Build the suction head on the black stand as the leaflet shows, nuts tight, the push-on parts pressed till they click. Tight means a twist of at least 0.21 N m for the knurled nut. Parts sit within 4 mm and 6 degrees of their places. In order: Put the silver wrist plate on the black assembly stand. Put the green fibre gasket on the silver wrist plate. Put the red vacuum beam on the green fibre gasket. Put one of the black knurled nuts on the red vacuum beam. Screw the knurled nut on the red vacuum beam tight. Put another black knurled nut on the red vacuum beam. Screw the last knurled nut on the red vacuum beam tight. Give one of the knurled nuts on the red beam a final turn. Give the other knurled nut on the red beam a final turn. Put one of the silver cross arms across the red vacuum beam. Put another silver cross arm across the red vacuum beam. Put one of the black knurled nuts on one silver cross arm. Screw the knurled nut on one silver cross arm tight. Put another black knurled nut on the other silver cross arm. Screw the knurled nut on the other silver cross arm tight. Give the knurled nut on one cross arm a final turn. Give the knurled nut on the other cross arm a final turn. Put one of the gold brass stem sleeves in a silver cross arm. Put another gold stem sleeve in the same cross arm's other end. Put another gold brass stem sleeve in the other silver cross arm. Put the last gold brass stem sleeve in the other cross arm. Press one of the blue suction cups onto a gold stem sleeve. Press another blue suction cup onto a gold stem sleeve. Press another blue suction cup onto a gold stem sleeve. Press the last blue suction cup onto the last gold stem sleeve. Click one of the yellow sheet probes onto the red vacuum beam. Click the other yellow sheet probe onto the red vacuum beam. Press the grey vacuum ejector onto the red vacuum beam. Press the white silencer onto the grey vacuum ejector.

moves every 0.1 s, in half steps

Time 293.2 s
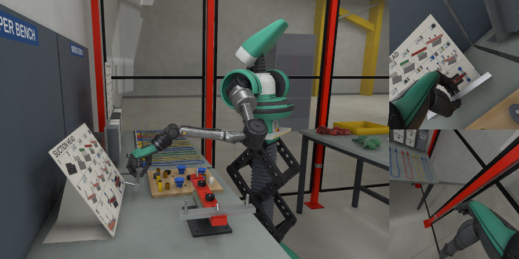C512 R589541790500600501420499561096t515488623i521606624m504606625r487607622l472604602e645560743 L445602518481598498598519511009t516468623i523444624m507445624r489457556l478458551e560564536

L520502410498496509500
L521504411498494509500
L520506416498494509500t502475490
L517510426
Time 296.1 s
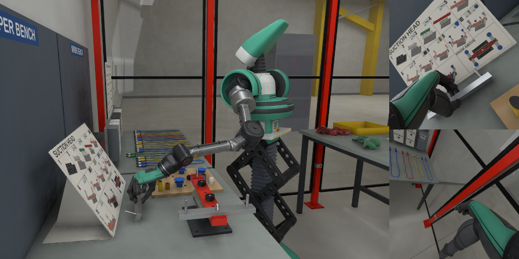C512 R589541790500600501420499561096t515488623i521606624m504606625r487607622l472604602e645560743 L452613485474596496595526514009t516468623i523444624m507445624r489457556l478458551e556566536

L502502501t500487496i499507497m499506497
L504504501501500498500t501500500i500501500m500501500
L507504501t500501500i500499500m500499500
L512504502t500501500i500499500m500499500
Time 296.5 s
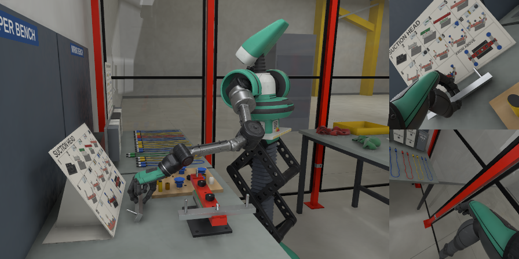C512 R589541790500600501420499561096t515488623i521606624m504606625r487607622l472604602e645560743 L453613485474597496596526514012t516470624i524443625m507443624r489457556l478458551e556566536

L514504501t500501500i500498500m500498500
L514504501t500501500i500497500m500497500
L514502501t500507500i500489500m500488500r500502504l500501503
L514500501t499514500i501482500m500481500r500501504
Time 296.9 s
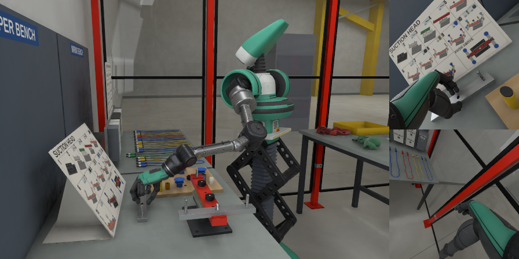C512 R589541790500600501420499561096t515488623i521606624m504606625r487607622l472604602e645560743 L455613486475597496596526514021t516474624i524438625m507438624r490458557l478459552e559567537

L513500503t499513500i500484500m500484501r500502507l501502506
L512500502t499506500i500492500m500492501r500500504
L512498502t500500501r500499503l500500503
L509498502t500498500r500500502l500500502
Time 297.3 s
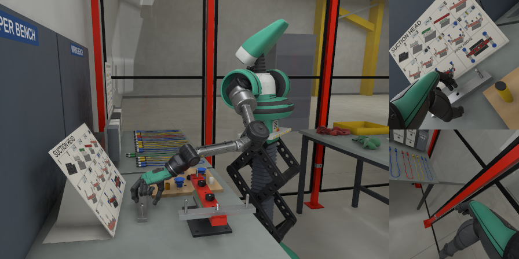C512 R589541790500600501420499561096t515488623i521606624m504606625r487607622l472604602e645560743 L458613486475597496596526514047t515485625i524423625m507422625r490458563l478460558e561567538

L507500501
L504498501
Lr500501501l501500501
L502496501
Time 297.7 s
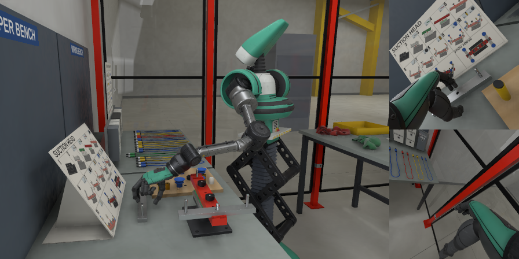C512 R589541790500600501420499561096t515488623i521606624m504606625r487607622l472604602e645560743 L459613486475597496596526514046t515483624i524423625m507422625r490460565l479461559e562567538

Lr500500501
Lr500500501
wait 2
L493492499501498498500
L488486498501498496500
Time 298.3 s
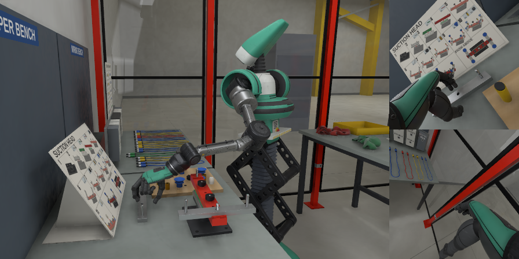C512 R589541790500600501420499561096t515488623i521606624m504606625r487607622l472604602e645560743 L458612486475597496596525515046t515483624i524423625m507422625r490460566l479461559e562567537

L487486497501500486500
L488492498502500478500
L486494499505500475500
L486496499506500474500
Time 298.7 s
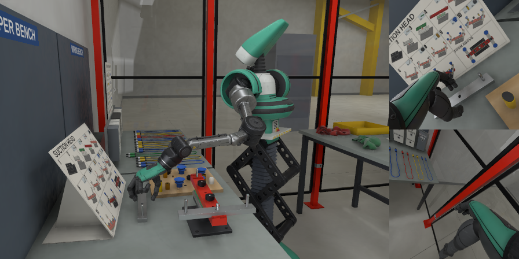C512 R589541790500600501420499561096t515488623i521606624m504606625r487607622l472604602e645560743 L456611486490600499598510515046t515483624i524423625m507422625r490460566l479461559e557561533

L488494498502500478500
L493496499500500484500
L497498500502500491500
hold
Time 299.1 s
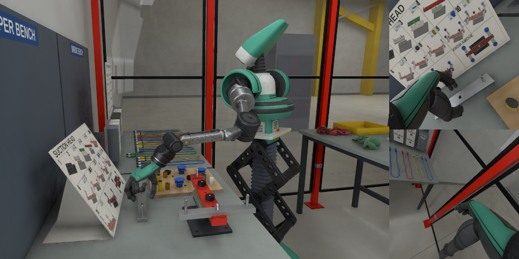C512 R589541790500600501420499561096t515488623i521606624m504606625r487607622l472604602e645560743 L455610486500600500599500516046t515483624i524423625m507422625r490460566l479461559e551556531

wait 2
L499500502
L495500506500502500500 B499501501
L491500511 B498502502
L490500515 B497502504
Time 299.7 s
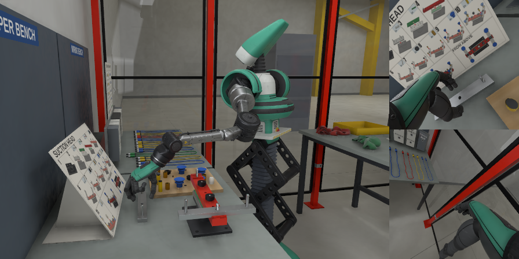C512 R589541790500600500420500560096t515488623i521606624m504606625r487607622l472604602e645560743 L455610486500600500599500515046t515483624i524423625m507422625r490460566l479461559e551556530

L488500518500502500500 B495503505
L485498521 B494504506
L481498526499502502500 B493505506
L479500532500504500500 B493505507
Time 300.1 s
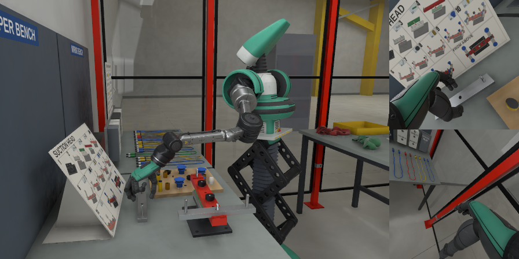C512 R587541786500600501419499559096t515488623i521606624m504606625r487607622l472604602e644560741 L455610486500600500599500515046t515483624i524423625m507422625r490460566l479461559e553557527

L474500538500504500500 B491506509
L471500541500504500500 B490507510
L472500544500504500500e491496498 B490507511
L469498544502504501500e490494497 B489508511
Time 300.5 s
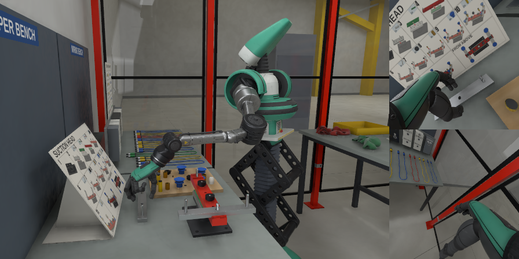C512 R584541782500600501418499557096t515488623i521606624m504606625r487607622l472604602e643560738 L455610486500600500599500515046t515483624i524423625m507422625r490460566l479461559e556557521

L467500550500506500500 B488508512
L464498553500506500500 B487509512
L463498555500504500500 B487509513
L463498558502504501500 B487510514
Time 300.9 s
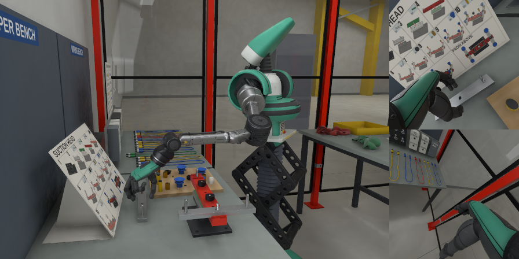C512 R582541776500600500416500554096t515488623i521606624m504606625r487607622l472604602e641560734 L455610486500600500599500515046t515483624i524423625m507422625r490460566l479461559e559556514

L463500558502506501500 B486509514
L459500559500506500500 B486510514
L461500561500506500500 B486510514
L461498561500506500500 B486510515
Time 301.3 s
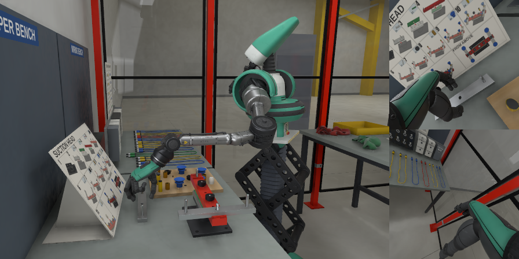C512 R578541768500600501414499550096t515488623i521606624m504606625r487607622l472604602e639560729 L455610486500600500599500515046t515483624i524423625m507422625r490460566l479461559e561557506

L459500559500506500500 B485510515
L459498559500506500500e470490499 B486510514
L463498558500506500500e470488499 B486509513
L464498556e472490500 B487509514
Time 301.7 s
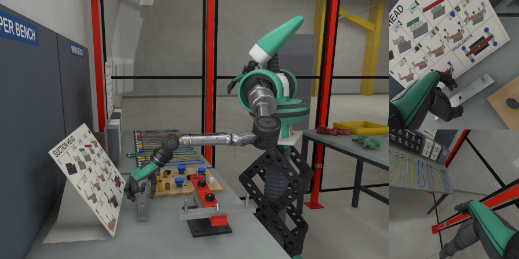C512 R575541760500600501412499547096t515488623i521606624m504606625r487607622l472604602e638560724 L455610486501600500599499515046t515483624i524423625m507422625r490460566l479461559e562555498

L464498556502504501500 B487509514
L465500552502506501500 B488509513
L465498549500506500500 B488508511
L468498546500504500500 B489508511
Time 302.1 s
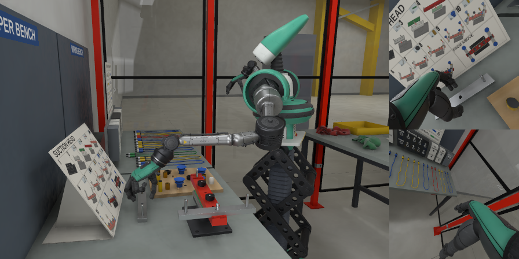C512 R572541754500600500410499544096t515488623i521606624m504606625r487607622l472604602e636560720 L455610486500600500599500515046t515483624i524423625m507422625r490460566l479461559e563553491

L472498544500504500500 B489507510
L474498541 B490507510
L475498537499504502500 B491506509
L479500532 B493506508
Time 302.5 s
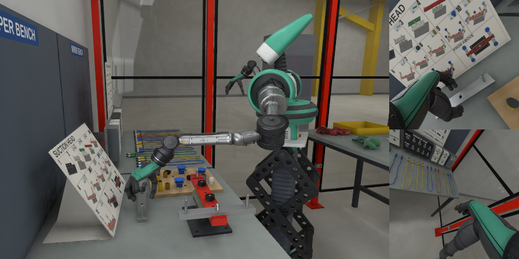C512 R570541748500600501409499541096t515488623i521606624m504606625r487607622l472604602e635560716 L456610486500600500599500516046t515483624i524423625m507422625r490460566l479461559e563552485

L481500526502504501500 B494505506
L484500523 B495504505
L488498518500502500500e486488499 B495503505
L493498515
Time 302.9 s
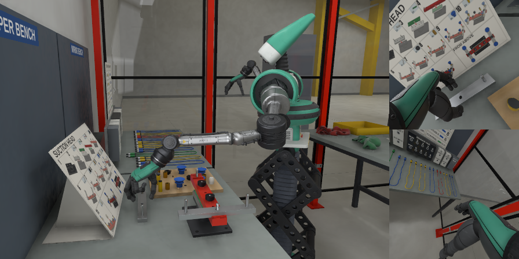C512 R569541745500600501408499539096t515488623i521606624m504606625r487607622l472604602e635560714 L455610486500600500599500515046t515483624i524423625m507422625r490460566l479461559e563550482

L495498509 B498501502
hold
hold
hold
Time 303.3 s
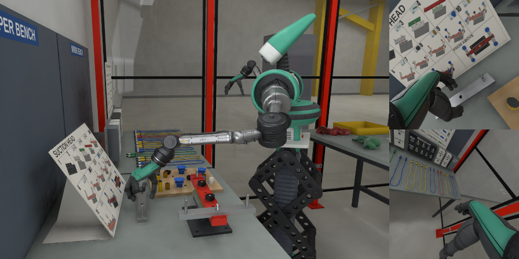C512 R569541744500600500408499539096t515488623i521606624m504606625r487607622l472604602e635560714 L456610486500600500599500515046t515483624i524423625m507422625r490460566l479461559e563549482

hold
hold
L499500502
hold
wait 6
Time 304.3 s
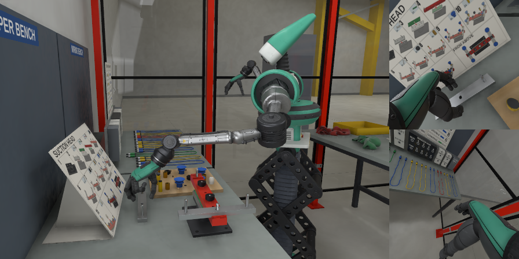C512 R569541744500600500408499539096t515488623i521606624m504606625r487607622l472604602e635560714 L455610486500600500599500516046t515483624i524423625m507422625r490460566l479461559e563549482

L499512502
L497524500500496500500
L498528499
L500526500
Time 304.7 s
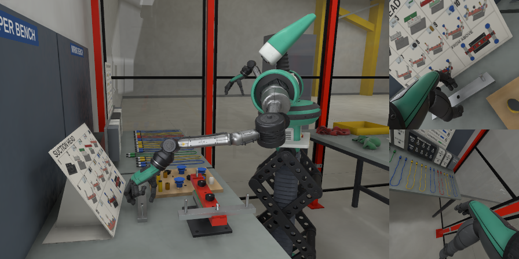C512 R569541744500600500408499539096t515488623i521606624m504606625r487607622l472604602e635560714 L455614486500600500599500517046t515483624i524423625m507422625r490460566l479461559e562549482

L500516500
L500506500
hold
hold
Lt500498500i500502500m499503500
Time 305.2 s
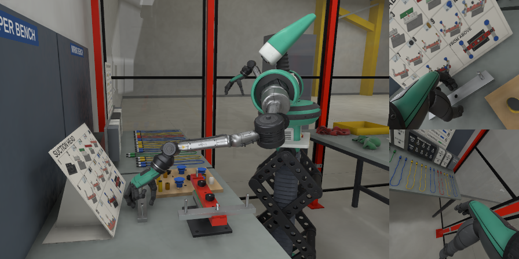C512 R569541744500600500408499539096t515488623i521606624m504606625r487607622l472604602e635560714 L455616486500600500599500517046t515483624i524423625m507422625r490460566l479461559e561550482

Lt500492500i500508500m499509500
Lt500489500i500511500m500512500
Lt500489500i500511500m500511500
Lt500497500i500504500m500505500
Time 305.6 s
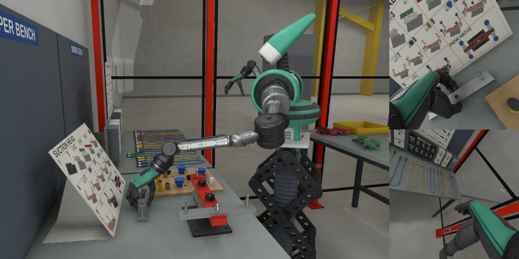C512 R569541744500600500408499539096t515488623i521606624m504606625r487607622l472604602e635560714 L455616486500600500599500517027t515475624i524432625m506433626r490460566l479461559e561550482

Lt500497499i499501500m500503499
Lt502484495i499506498m500508496r500500498l500500498
L500496500t503473491i498512496m499513494r500500497
L500490500t503471490i498513496m499514494r500500497l501500497
L500480500t503471489i498515495m499516493r500500497
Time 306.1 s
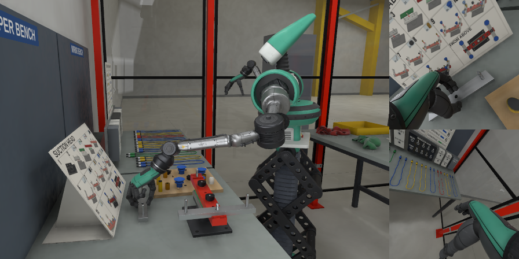C512 R569541744500600500408499539096t515488623i521606624m504606625r487607622l472604602e635560714 L455616486500600500599500517024t515473624i523433625m506434625r490460563l479461557e562550482

L500476500r500500497l501499498
L500478500r500500497l500500498
L500480503r500500497l500500498
hold
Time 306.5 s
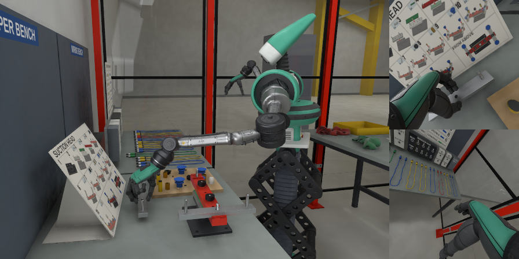C512 R569541744500600500408499539096t515488623i521606624m504606625r487607622l472604602e635560714 L455612486500600500599500517024t515473624i523434625m506434625r490460560l479460554e562549482

L500494500t502473490i499514496m499515494r500499497l500499498
hold
Lt502475491i498513496m500514494l500499498
Lt502476492m500514495r500499499
